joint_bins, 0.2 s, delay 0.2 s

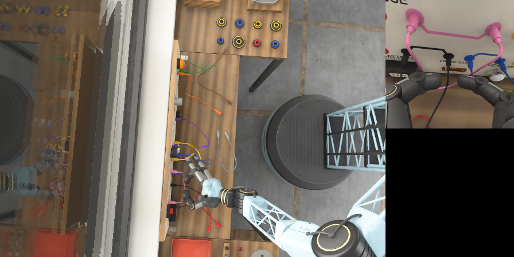R joints -44 78 -19 98 40 -40 95, 812 242 107, 82 -13 -56, -7 -99 12, 24, tips 0 -25 157, 30 123 159, 0 23 160, -30 125 157. Torso joints 809. Base. Camera 793 118 1467, 0 -9 -100, -100 -3 1

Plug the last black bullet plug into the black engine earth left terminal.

123 118 131 146 129 121 130 40 128 128 128 128 128 128 128 128 128 128 128 128 128 128 128 128
